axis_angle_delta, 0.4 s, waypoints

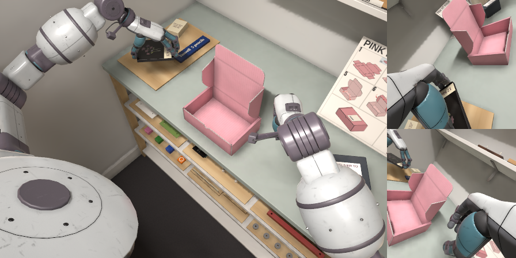R 707 -19 1022, 17 12 -98, 79 57 21, 30, tips 21 33 153, 30 83 155, 6 83 154. L 720 546 937, 6 7 -100, -75 66 0, 119, tips 22 21 148, 30 -134 152, 6 -134 153. Base. Camera 209 -253 1780, 36 44 -82, 71 -70 -7

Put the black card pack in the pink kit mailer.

right position: 0.0 0.0 0.0; thumb: 0.0 0.0 0.0; index: 0.0 -0.1 0.0; middle: 0.0 0.0 0.0
left position: -5.0 -4.1 0.0; rotation: -0.01 0.02 -1.00 17.7; thumb: -0.1 -0.8 0.2; index: -0.1 1.2 0.4; middle: 0.0 0.4 0.1
base: 0.0 0.0 0.0
